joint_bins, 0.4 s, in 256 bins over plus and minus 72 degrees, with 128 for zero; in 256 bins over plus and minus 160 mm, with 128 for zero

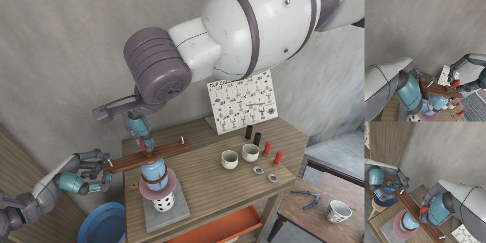R joints 120 25 -103 104 65 -73 83, 718 61 353, 1 -1 -100, 100 5 1, 17, tips 22 38 153, 33 76 154, 9 74 154. L joints 47 31 -11 88 94 -70 22, 749 165 290, -25 -89 -37, -96 27 0, 20, tips 24 -30 133, 25 -85 135, 9 -56 78. Torso joints 534. Camera 374 142 652, 69 -41 -59, -57 -82 -10

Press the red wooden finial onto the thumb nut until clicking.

128 128 128 128 128 128 128 3 128 128 128 128 128 128 128 128 128 128 128 128 128 128 128 128 9 128 128 128 128 128 128 128 128 128 128
